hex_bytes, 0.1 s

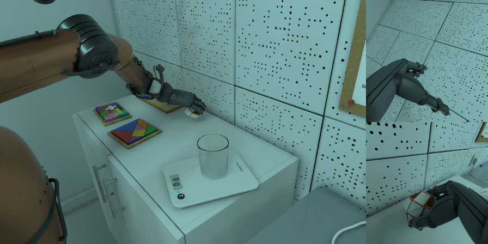R -1 410 855, 31 75 58, 89 -2 -45, 62, tips 13 3 105, 17 80 107, 3 76 105, -11 76 102. L -156 -61 826, 100 -2 9, 9 40 -91, 81, tips 13 10 103, 18 -89 104, 3 -89 105, -11 -90 102. Camera 1289, -4 48 87, 100 9 0

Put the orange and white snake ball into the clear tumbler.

7A98A27127EC7F68216AC800800800800800800800800800800800800800800800800800800000800800800800800800800800800800800800
